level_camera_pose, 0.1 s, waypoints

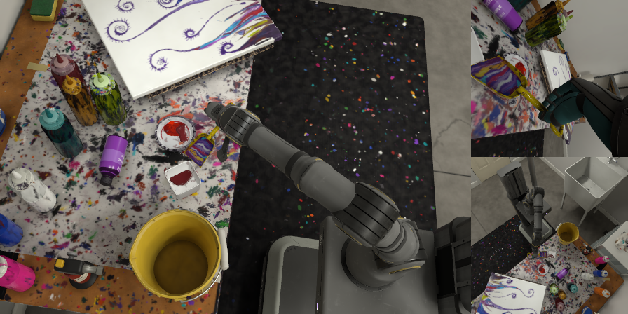R 27 971 540, 24 93 27, -72 -1 69, 6, tips 12 28 104, 18 46 105, 3 47 105. Camera 1116, 6 91 41, 100 -6 0
R507743385524593527428499569006t500500500i500500500m500500500

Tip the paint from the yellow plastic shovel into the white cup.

R509750392511598517421498562000t502514495i499492497m500496498
